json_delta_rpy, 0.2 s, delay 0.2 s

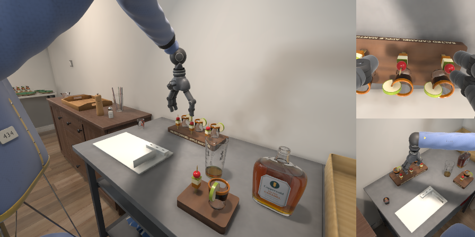R 818 71 172, 12 8 -99, -45 89 1, 104, tips 0 -64 177, 15 62 179, -15 62 179. Base. Camera 529 -701 401, 31 90 -32, 95 -32 1

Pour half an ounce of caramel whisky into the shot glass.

{"arm": {"position": {"x": -5.8, "y": -46.5, "z": 9.4}, "rotation": {"roll": 1.5, "pitch": -4.0, "yaw": 0.0}, "grip": 0.98, "index": {"index_x": 0.0, "index_y": 3.6, "index_z": -1.2}}}
